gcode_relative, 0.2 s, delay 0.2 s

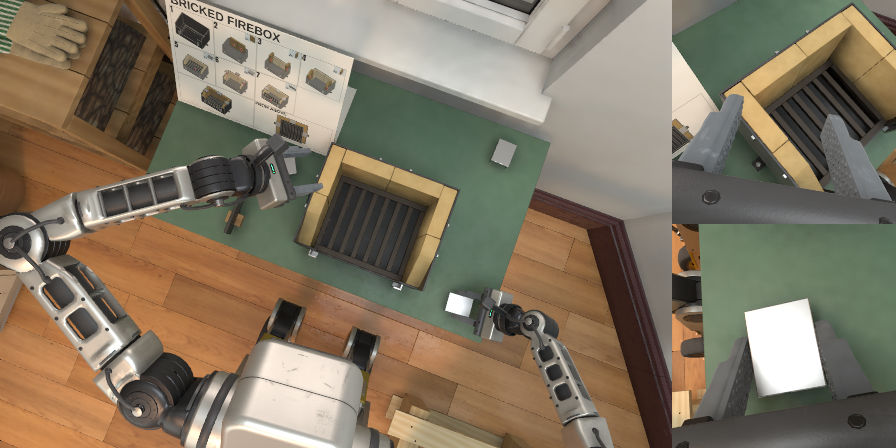R 351 -281 22, -5 60 -80, 100 8 -1, 46. L 478 140 324, 44 -54 -72, -77 -64 0, 59. Base. Camera 326 20 1184, 9 4 -100, 36 -93 -1

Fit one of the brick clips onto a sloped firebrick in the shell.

T1 G91 G1 X10.7 Y12.5 Z41.4 A-0.1 B0.0 C-8.2 S35.6
